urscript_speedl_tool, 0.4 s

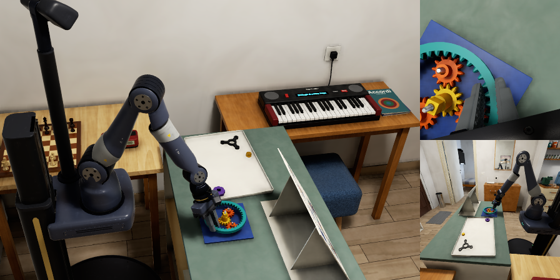R 52 1330 1238, 33 92 -21, -55 1 -83, 16. Base. Camera 1378, 2 61 80, 100 -3 0

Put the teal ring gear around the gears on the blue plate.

speedl(in_tool([-0.010, 0.002, 0.020, 0.00, 0.00, 0.00]), a=5)
rq_move(254)
set_base([0.000, 0.000, 0.000])
